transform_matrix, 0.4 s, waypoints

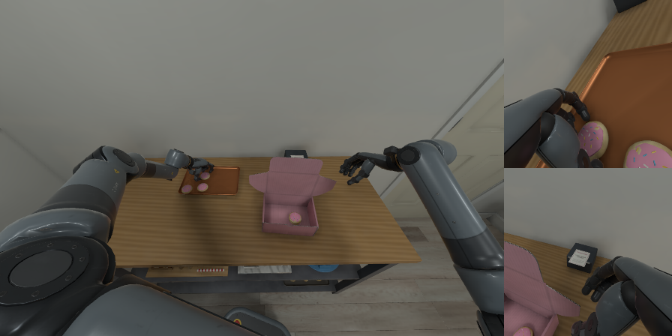R 620 -183 244, -23 42 -88, 96 26 -13, 40, tips 17 19 124, 26 75 125, 6 75 124, -15 75 121. L 646 462 10, 0 0 -100, -96 29 0, 37, tips 17 -10 113, 27 -82 115, 6 -44 75, -13 -40 66. Base. Head 18 45. Camera 127 24 692, 67 21 -71, 30 -95 0
right matrix: -0.174 0.957 -0.231 0.620 0.872 0.259 0.416 -0.183 0.458 -0.129 -0.880 0.244; gripper: 0.040; thumb: 0.017 0.019 0.124; index: 0.026 0.075 0.125; middle: 0.006 0.075 0.124; ring: -0.015 0.075 0.121
left matrix: -0.287 -0.958 -0.002 0.646 -0.958 0.287 0.003 0.462 -0.002 0.003 -1.000 0.010; gripper: 0.037; thumb: 0.017 -0.010 0.113; index: 0.027 -0.082 0.115; middle: 0.006 -0.044 0.075; ring: -0.013 -0.040 0.066
base: 0.000 0.000 0.000
head: 0.306 0.785

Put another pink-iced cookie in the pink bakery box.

right matrix: -0.174 0.957 -0.232 0.620 0.872 0.259 0.415 -0.182 0.457 -0.130 -0.880 0.244; thumb: 0.017 0.018 0.124; index: 0.026 0.076 0.125
left matrix: -0.287 -0.958 -0.004 0.645 -0.958 0.287 0.004 0.462 -0.003 0.005 -1.000 0.002; gripper: 0.028; thumb: 0.017 -0.014 0.108; index: 0.027 -0.078 0.109; middle: 0.006 -0.044 0.074
